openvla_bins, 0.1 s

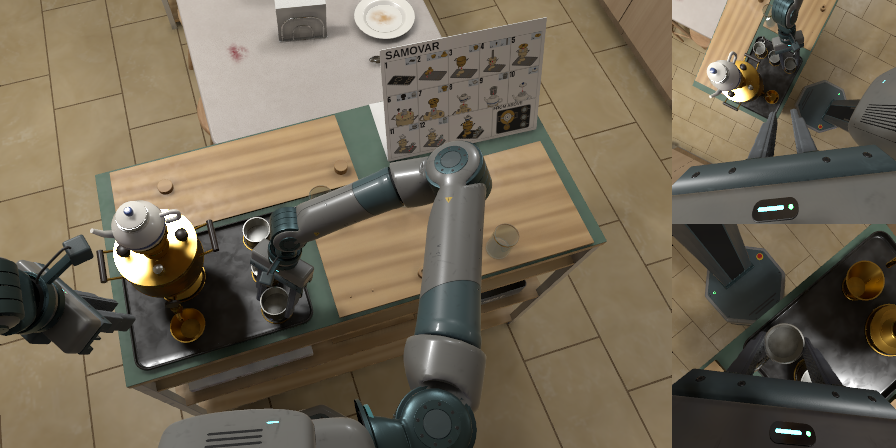R -138 180 1281, -18 65 73, -85 -48 22, 66. L -320 132 817, 15 23 96, 79 56 -26, 26. Base. Camera 1294, 0 -41 -91

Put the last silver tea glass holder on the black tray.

128 129 131 128 128 128 112 128 128 128 128 128 128 52 128 128 128
